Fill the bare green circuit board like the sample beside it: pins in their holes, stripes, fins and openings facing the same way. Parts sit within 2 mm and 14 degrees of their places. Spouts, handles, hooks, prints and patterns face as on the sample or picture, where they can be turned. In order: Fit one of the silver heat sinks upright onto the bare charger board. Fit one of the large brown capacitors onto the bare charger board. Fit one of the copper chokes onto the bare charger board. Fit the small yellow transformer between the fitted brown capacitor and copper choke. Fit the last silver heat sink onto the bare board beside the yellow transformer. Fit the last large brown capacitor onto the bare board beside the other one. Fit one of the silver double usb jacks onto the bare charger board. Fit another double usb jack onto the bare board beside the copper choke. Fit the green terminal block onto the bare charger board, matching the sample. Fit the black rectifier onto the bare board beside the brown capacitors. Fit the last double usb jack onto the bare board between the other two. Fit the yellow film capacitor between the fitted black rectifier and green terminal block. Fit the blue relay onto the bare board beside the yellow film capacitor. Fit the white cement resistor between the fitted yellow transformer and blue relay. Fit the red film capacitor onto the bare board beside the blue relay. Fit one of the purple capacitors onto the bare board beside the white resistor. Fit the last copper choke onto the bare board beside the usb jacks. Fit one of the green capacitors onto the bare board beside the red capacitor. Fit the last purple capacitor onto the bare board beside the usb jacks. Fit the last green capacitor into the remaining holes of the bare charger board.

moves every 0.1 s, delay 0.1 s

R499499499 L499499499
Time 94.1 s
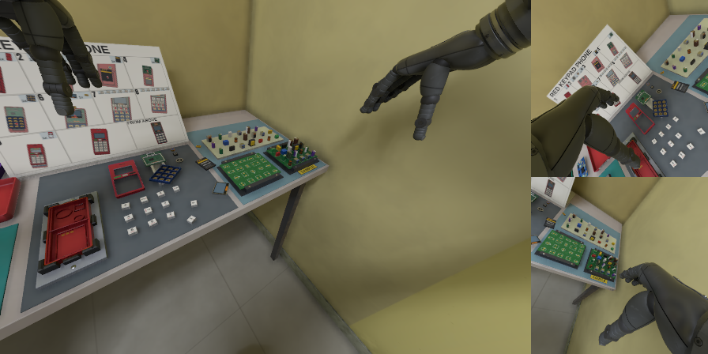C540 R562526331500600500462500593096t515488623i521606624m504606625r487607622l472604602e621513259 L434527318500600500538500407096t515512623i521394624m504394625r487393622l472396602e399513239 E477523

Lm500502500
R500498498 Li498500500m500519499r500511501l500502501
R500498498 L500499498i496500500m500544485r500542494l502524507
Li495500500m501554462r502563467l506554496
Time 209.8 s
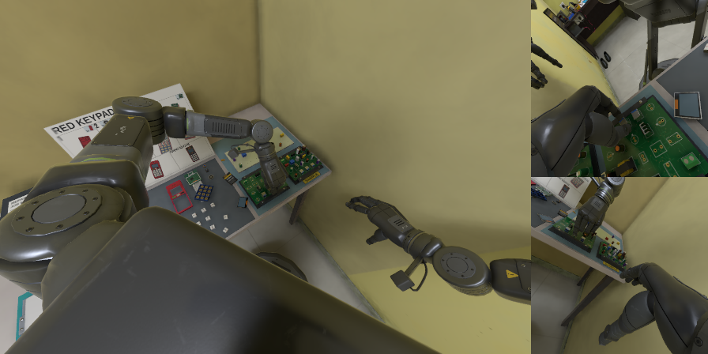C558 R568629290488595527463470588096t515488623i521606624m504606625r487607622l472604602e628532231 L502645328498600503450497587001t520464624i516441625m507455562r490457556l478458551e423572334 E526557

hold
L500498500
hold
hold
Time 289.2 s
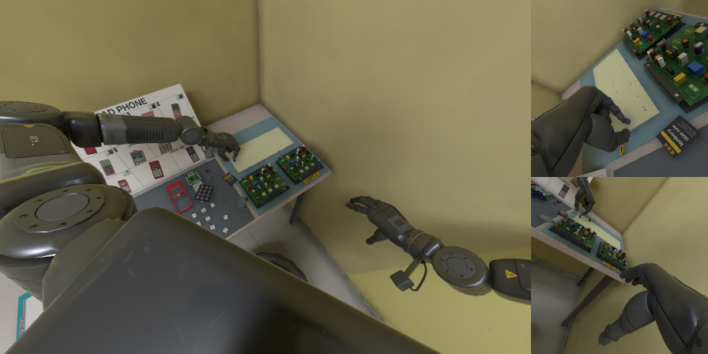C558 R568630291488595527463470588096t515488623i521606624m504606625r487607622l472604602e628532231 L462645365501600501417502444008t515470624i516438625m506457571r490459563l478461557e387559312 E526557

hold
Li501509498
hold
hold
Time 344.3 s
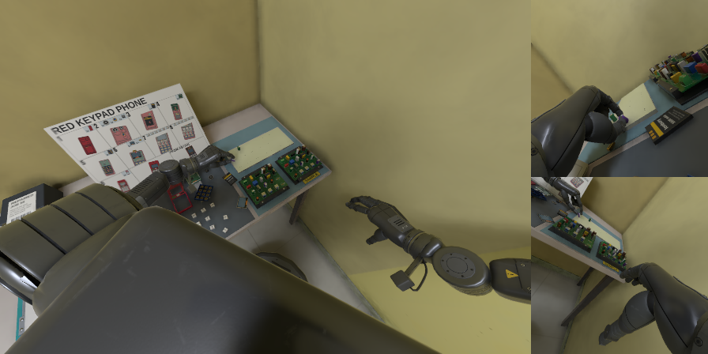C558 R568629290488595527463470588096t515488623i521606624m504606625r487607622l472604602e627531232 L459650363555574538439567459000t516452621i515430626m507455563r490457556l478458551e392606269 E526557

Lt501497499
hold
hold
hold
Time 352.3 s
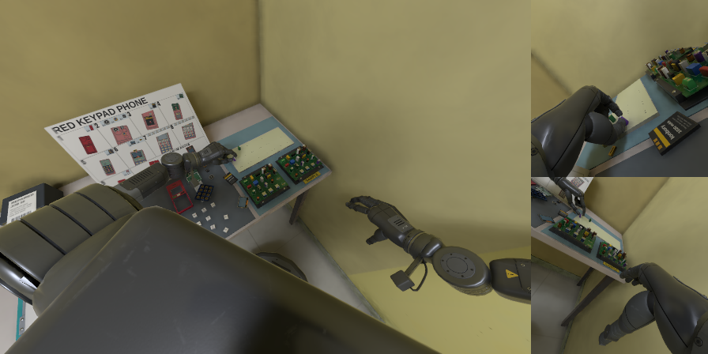C558 R568629291488595527463470588096t515488623i521606624m504606625r487607622l472604602e628531232 L461649365549581533433559455000t516452620i515429626m507455563r490457556l478458551e387599275 E526557

hold
Lt501497498
hold
Lt500497499
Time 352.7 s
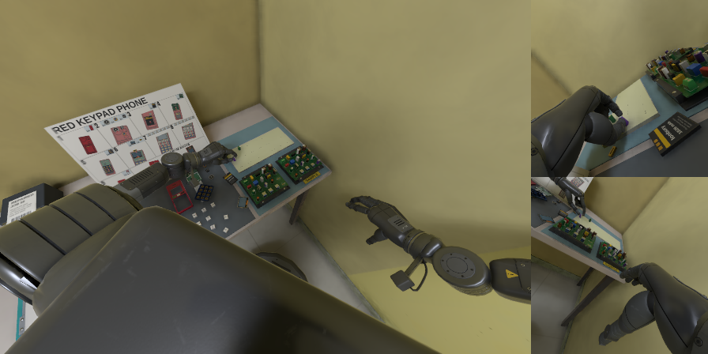C558 R568629291488595527463470588096t515488623i521606624m504606625r487607622l472604602e628531232 L461648365549581533433559455000t516452619i515429626m507455563r490457556l478458551e387599275 E526557

Lt500498499
Lt500498500
hold
Lt500499500
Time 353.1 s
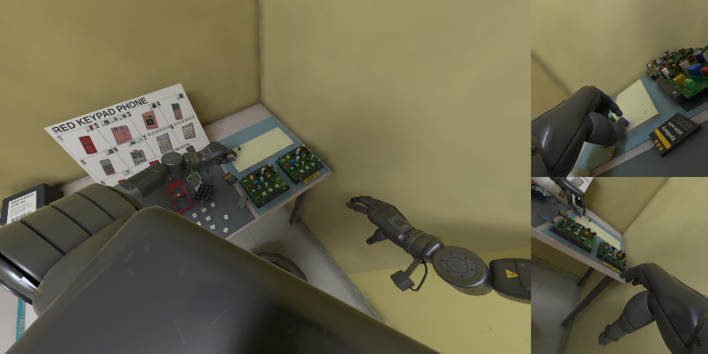C558 R568629291488595527463470588096t515488623i521606624m504606625r487607622l472604602e628531232 L461648365549581533433559455000t516452619i515429626m507455563r490457556l478458551e387599275 E526557

hold
hold
Lt500499500
Lt501500500
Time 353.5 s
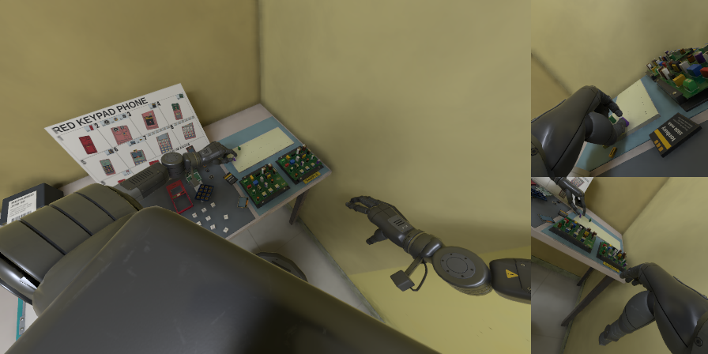C558 R568629291488595528463470588096t515488623i521606624m504606625r487607622l472604602e628531232 L462648365549581533433559455000t516453620i515429626m507455563r490457556l478458551e387599275 E526557

hold
hold
hold
Lt499500500
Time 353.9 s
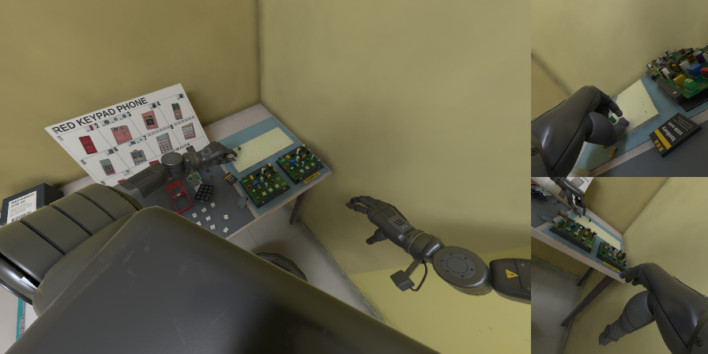C558 R568629291488595527463470588096t515488623i521606624m504606625r487607622l472604602e628531232 L461648365549581533433559455000t516454620i515429626m507455563r490457556l478458551e387599275 E526557

hold
hold
hold
hold
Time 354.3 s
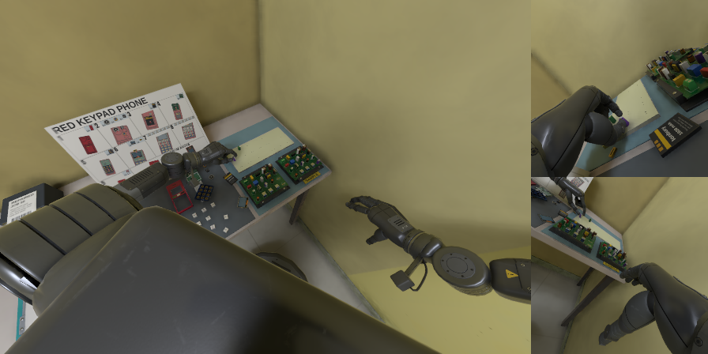C558 R568629291488595528463470588096t515488623i521606624m504606625r487607622l472604602e628531232 L462648365549581533433559455000t516454620i515429626m507455563r490457556l478458551e387599275 E526557

hold
hold
hold
hold
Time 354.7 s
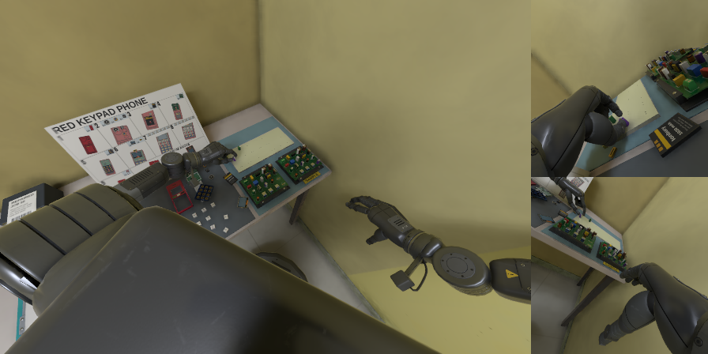C558 R568629291488595528463470588096t515488623i521606624m504606625r487607622l472604602e628531232 L462648365549581533433559455000t516454620i515429626m507455563r490457556l478458551e387599275 E526557

Lt500500501
hold
hold
hold
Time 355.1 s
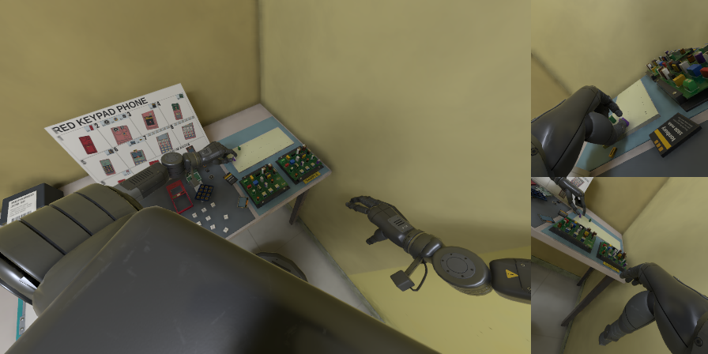C558 R568629291488595528463470588096t515488623i521606624m504606625r487607622l472604602e628531232 L461648365549581533433559455000t516455621i515429626m507455563r490457556l478458551e387599275 E526557

Lt500499499
hold
hold
hold
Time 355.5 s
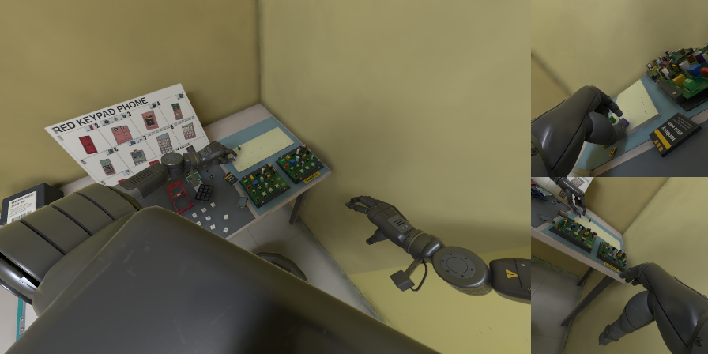C558 R568629291488595528463470588096t515488623i521606624m504606625r487607622l472604602e628531232 L461648365549581533433559455000t516455621i515429626m507455563r490457556l478458551e387599275 E526557

hold
hold
hold
hold
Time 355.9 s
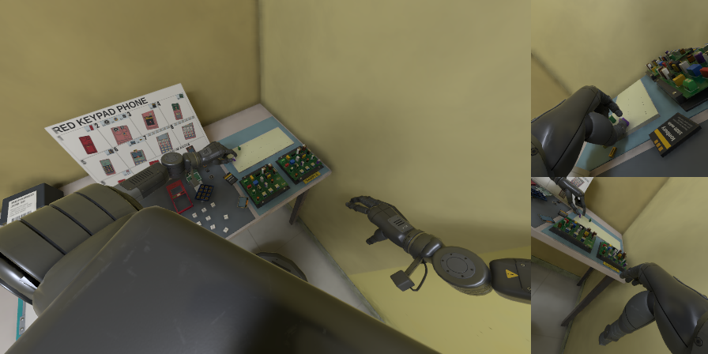C558 R568629291488595528463470588096t515488623i521606624m504606625r487607622l472604602e628531232 L461648365549581533433559455000t516455621i515429626m507455563r490457556l478458551e387599275 E526557

hold
Lt499498499
Lt499497499
hold
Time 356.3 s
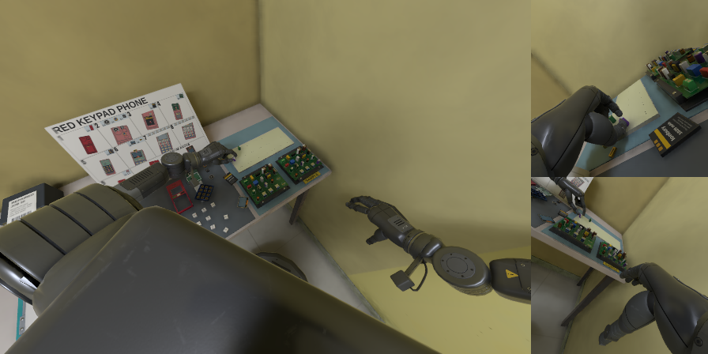C558 R568629291488595528463470588096t515488623i521606624m504606625r487607622l472604602e628531232 L461648365549581533433559455000t516456621i515429626m507455563r490457556l478458551e387599275 E526557

hold
hold
hold
Lt499496499
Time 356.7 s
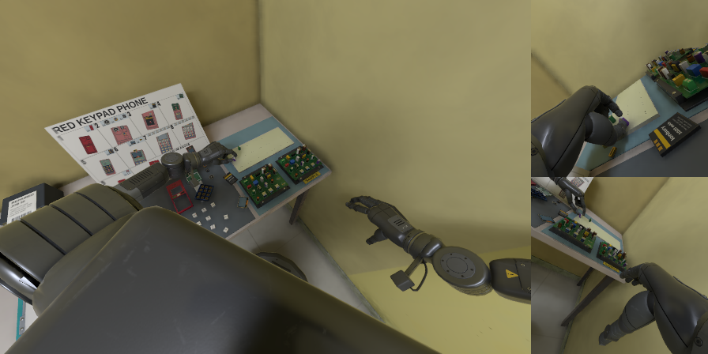C558 R568629291488595528463470588096t515488623i521606624m504606625r487607622l472604602e628531232 L461648365549581533433559455000t516455621i515429626m507455563r490457556l478458551e387599275 E526557

hold
hold
Lt500496498
hold
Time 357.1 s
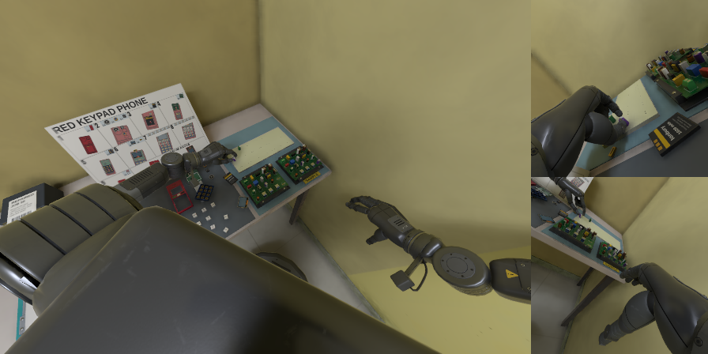C558 R568629291488595528463470588096t515488623i521606624m504606625r487607622l472604602e628531232 L461648365549581533433559455000t516455621i515429626m507455563r490457556l478458551e387599275 E526557

hold
L502499501
hold
hold
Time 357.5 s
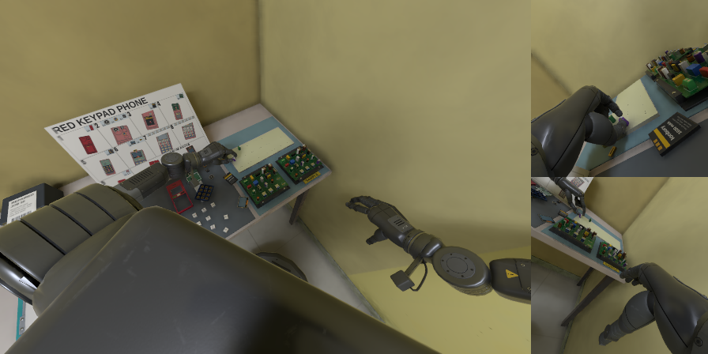C558 R568629291488595528463470588096t515488623i521606624m504606625r487607622l472604602e628531232 L461648365549581533433559455000t516455621i515429626m507455563r490457556l478458551e387599275 E526557

hold
hold
hold
hold
hold
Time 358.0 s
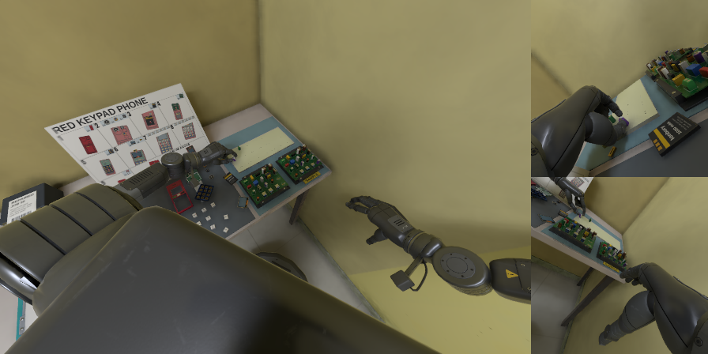C558 R568629291488595528463470588096t515488623i521606624m504606625r487607622l472604602e628531232 L462648365549581533433559455000t516455621i515429626m507455563r490457556l478458551e387599275 E526557

hold
Lt500496498
hold
hold
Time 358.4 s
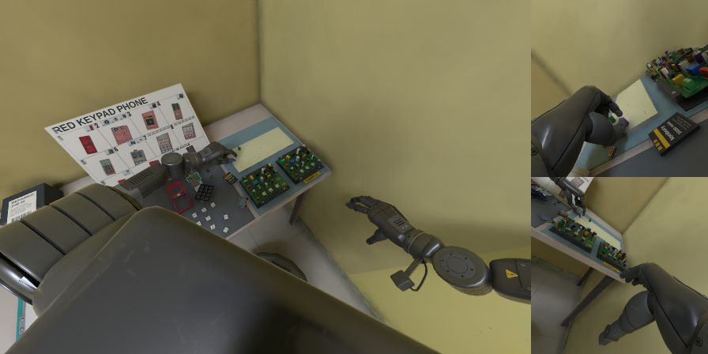C558 R568629291488595528463470588096t515488623i521606624m504606625r487607622l472604602e628531232 L462648365549581533433559455000t516455621i515429626m507455563r490457556l478458551e387599275 E526557

Lt500495498
hold
hold
hold
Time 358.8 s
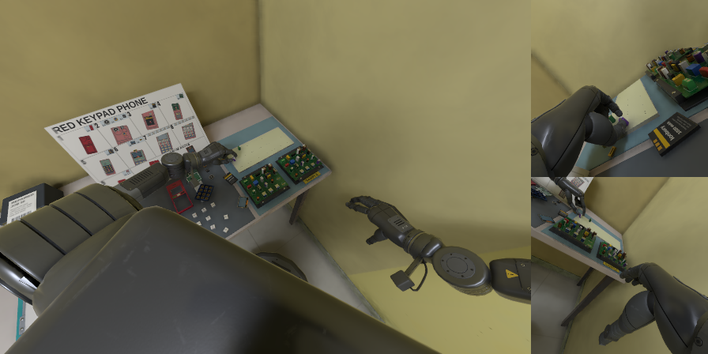C558 R568629291488595528463470588096t515488623i521606624m504606625r487607622l472604602e628531232 L462648365549581533433559455000t516455620i515429626m507455563r490457556l478458551e387599275 E526557

hold
hold
hold
hold
hold
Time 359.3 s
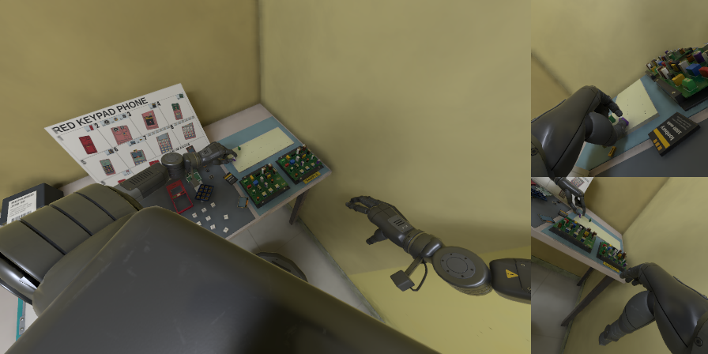C558 R568629291488595528463470588096t515488623i521606624m504606625r487607622l472604602e628531232 L462648365549581533433559455000t516455620i515429626m507455563r490457556l478458551e387599275 E526557

hold
hold
Lt500495499
hold
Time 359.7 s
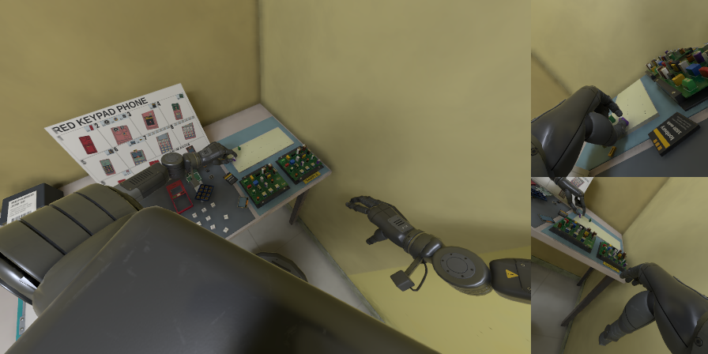C558 R568629291488595528463470588096t515488623i521606624m504606625r487607622l472604602e628531232 L462648365549581533433559455000t516455620i515429626m507455563r490457556l478458551e387599275 E526557

hold
Lt500495498
hold
L502499502499500501500t500494498i500501500
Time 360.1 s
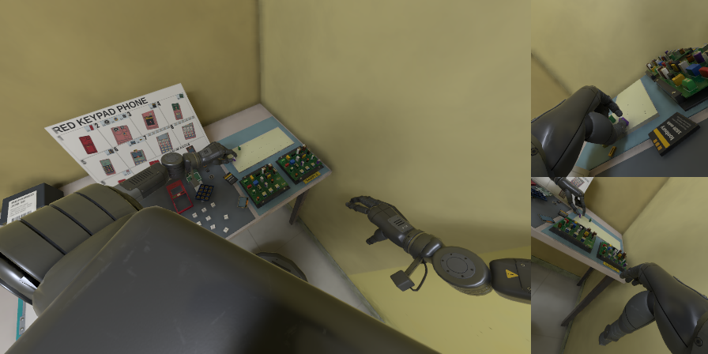C558 R568629291488595528463470588096t515488623i521606624m504606625r487607622l472604602e628531232 L461648365549581533433559455000t516454621i515429626m507455563r490457556l478458551e387599275 E526557

L502499501498500503500t499509501i500499500m500501504r500500503l501502502
L502498501497500505500t498518502i500500499m500502507r500501504l501502503
L502499501495500508500t498522503m500501507r500502507l500502506
L503499502493500510500t500514502i500501499m499500506l500501505
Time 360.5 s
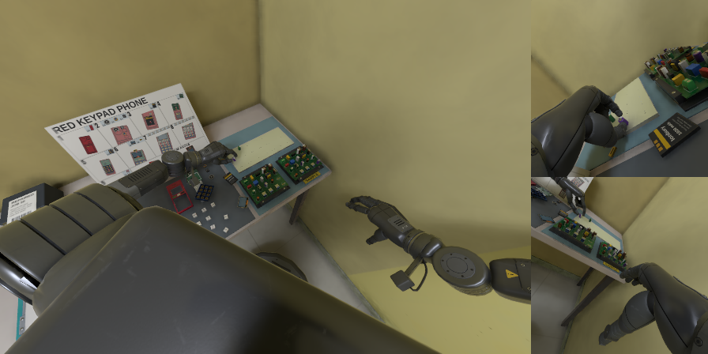C558 R568629291488595528463470588096t515488623i521606624m504606625r487607622l472604602e628531232 L462648365544584530430554453008t514466623i515429626m507457568r490458559l479460554e384592281 E526557

L503499501492500511500t501506501i500501500m499499504r500499503
L504498501492501511500m500500502r500500502l501500502
L505499501493501510500m500500502r500500502
L501499501495500508500i500501500l500500501
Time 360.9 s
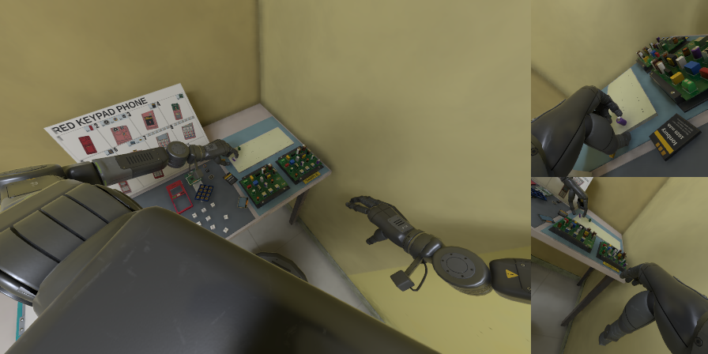C558 R568629291488595527463470588096t515488623i521606624m504606625r487607622l472604602e628531232 L463649365532593521423538449018t515476624i515429625m506457573r490459564l479461558e381577294 E526557

L499499501497499506500i500501500r500501501l500500501
L500499500498499503500
L501500499498500501500
hold
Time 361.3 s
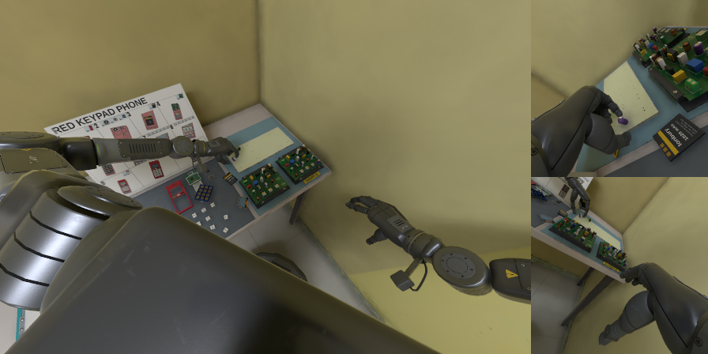C558 R568629291488595527463470588096t515488623i521606624m504606625r487607622l472604602e628531232 L462648365523596516421528446017t515476624i515430626m506457574r490460566l479461559e382567303 E526557

hold
hold
hold
hold
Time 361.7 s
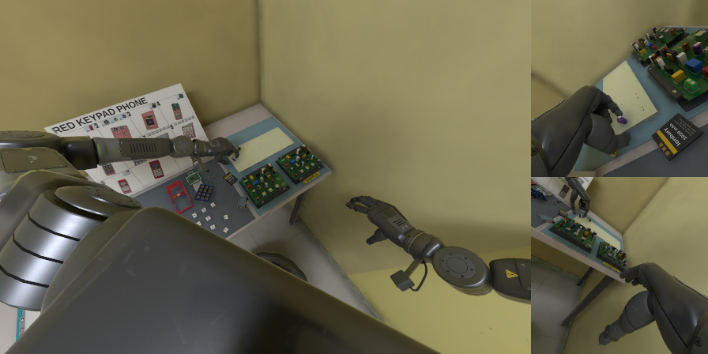C558 R568629291488595527463470588096t515488623i521606624m504606625r487607622l472604602e628531232 L462649365523596515420527446017t515476624i515430626m506457574r490460566l479461560e383567303 E526557

L501499499
hold
hold
L501499500
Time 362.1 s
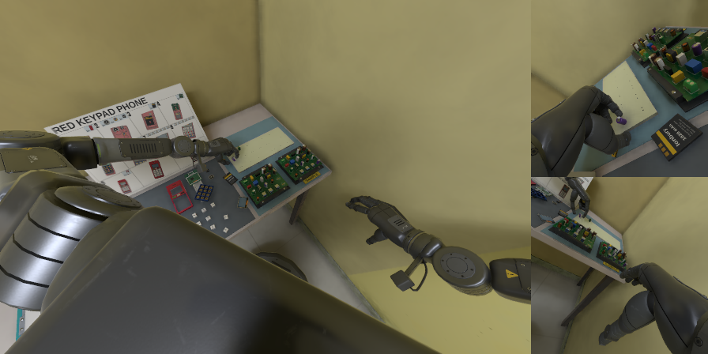C558 R568629291488595527463470588096t515488623i521606624m504606625r487607622l472604602e628531232 L462649365523596515420527446017t515476624i515430626m506457574r490460566l479461560e383567303 E526557

hold
hold
hold
hold
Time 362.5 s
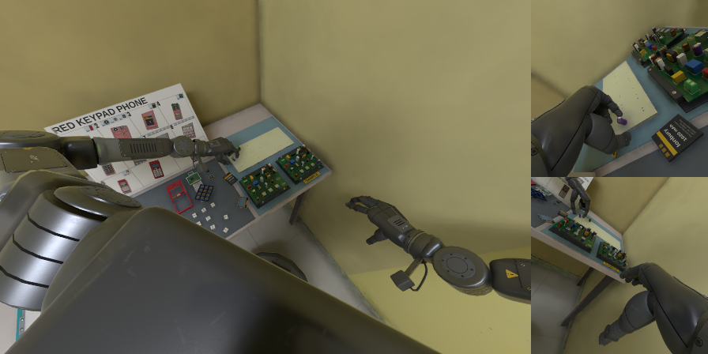C558 R568629291488595527463470588096t515488623i521606624m504606625r487607622l472604602e628531232 L462649365523596515420527446017t515476624i515430626m506457574r490460566l479461560e383567303 E526557

hold
hold
hold
hold
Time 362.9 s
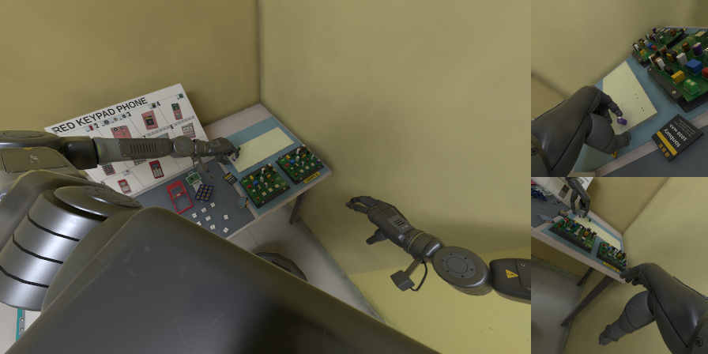C558 R568629291488595527463470588096t515488623i521606624m504606625r487607622l472604602e628531232 L462649365523596515420527446017t515476624i515430626m506457574r490460566l479461560e383567303 E526557

hold
hold
hold
hold
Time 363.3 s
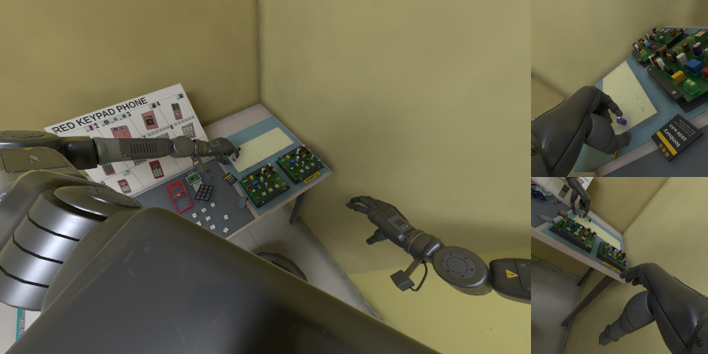C558 R568629291488595527463470588096t515488623i521606624m504606625r487607622l472604602e628531232 L462649365523596515420527446017t515476624i515430626m506457574r490460566l479461560e383567303 E526557

hold
hold
hold
hold
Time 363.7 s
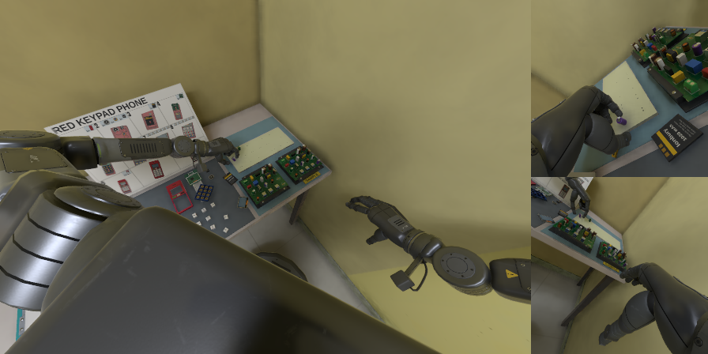C558 R568629291488595527463470588096t515488623i521606624m504606625r487607622l472604602e628531232 L462649365523596515420527446017t515476624i515430626m506457574r490460566l479461560e383567303 E526557

hold
hold
hold
hold
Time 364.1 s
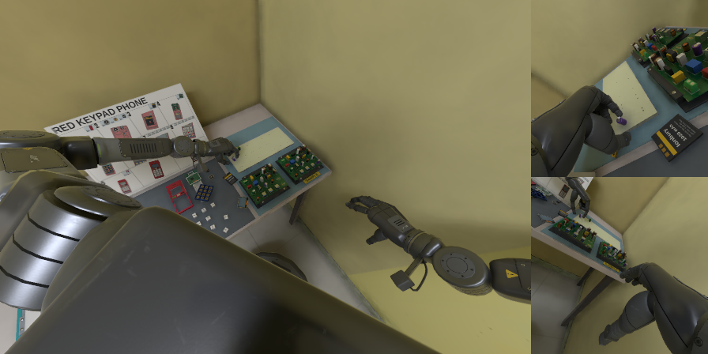C558 R568629291488595527463470588096t515488623i521606624m504606625r487607622l472604602e628531232 L462649365523596515420527446017t515476624i515430626m506457574r490460566l479461560e383567303 E526557

hold
hold
hold
hold
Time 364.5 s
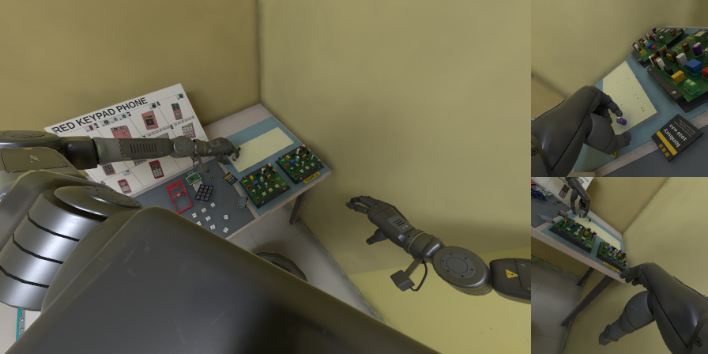C558 R568629291488595527463470588096t515488623i521606624m504606625r487607622l472604602e628531232 L462649365523596515420527446017t515476624i515430626m506457574r490460566l479461560e383567303 E526557

hold
hold
hold
hold
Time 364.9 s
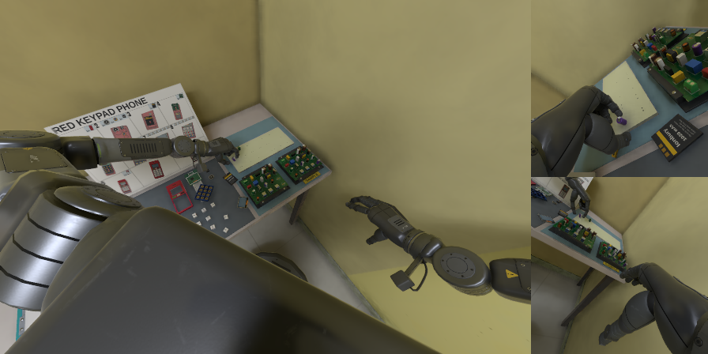C558 R568629291488595527463470588096t515488623i521606624m504606625r487607622l472604602e628531232 L462649365523596515420527446017t515476624i515430626m506457574r490460566l479461560e383567303 E526557

hold
hold
hold
hold
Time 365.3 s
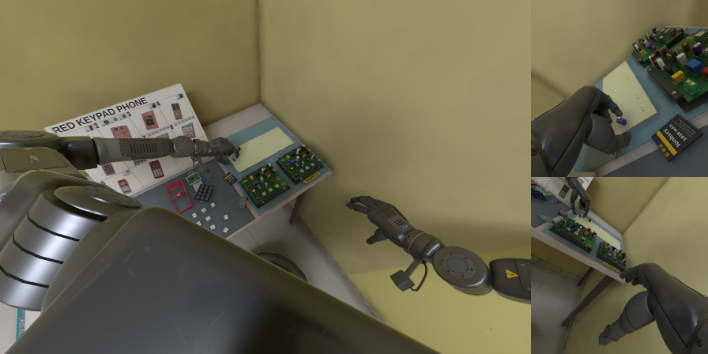C558 R568629291488595527463470588096t515488623i521606624m504606625r487607622l472604602e628531232 L462649365523596515420527446017t515476624i515430626m506457574r490460566l479461560e383567303 E526557

hold
hold
hold
hold
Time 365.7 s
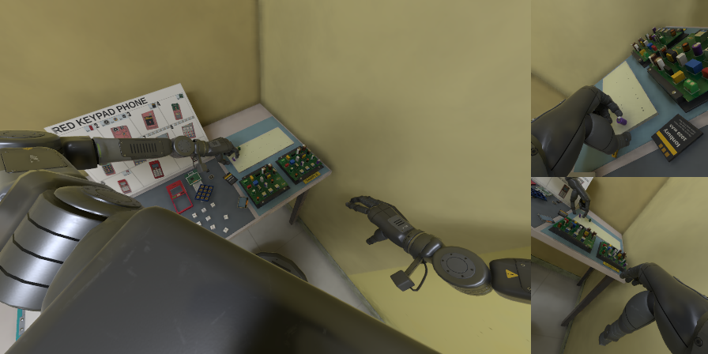C558 R568629291488595527463470588096t515488623i521606624m504606625r487607622l472604602e628531232 L462649365523596515420527446017t515476624i515430626m506457574r490460566l479461560e383567303 E526557

hold
hold
hold
hold
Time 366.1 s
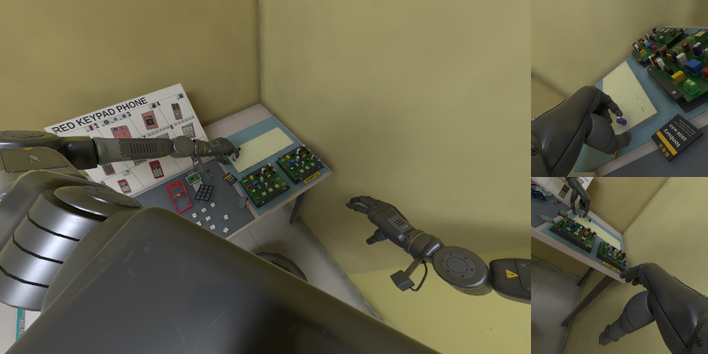C558 R568629291488595527463470588096t515488623i521606624m504606625r487607622l472604602e628531232 L462649365523596515420527446017t515476624i515430626m506457574r490460566l479461560e383567303 E526557

hold
hold
hold
hold
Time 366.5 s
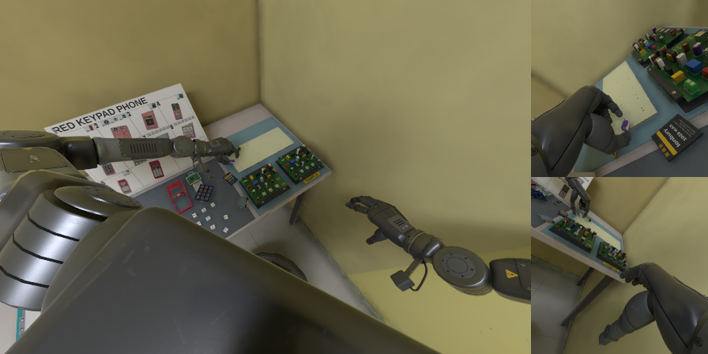C558 R568629291488595527463470588096t515488623i521606624m504606625r487607622l472604602e628531232 L462649365523596515420527446017t515476624i515430626m506457574r490460566l479461560e383567303 E526557

hold
hold
hold
hold
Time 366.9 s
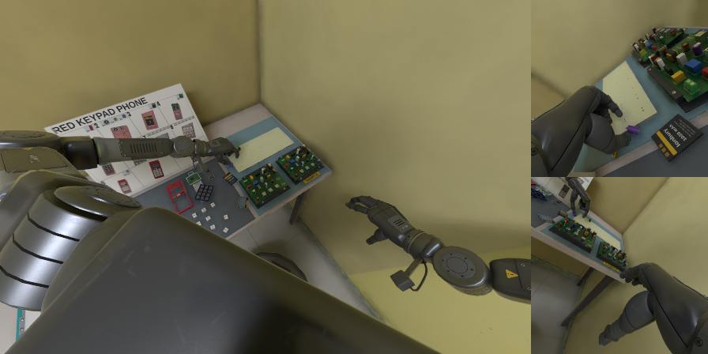C558 R568629291488595527463470588096t515488623i521606624m504606625r487607622l472604602e628531232 L462649365523596515420527446017t515476624i515430626m506457574r490460566l479461560e383567303 E526557

hold
hold
hold
hold
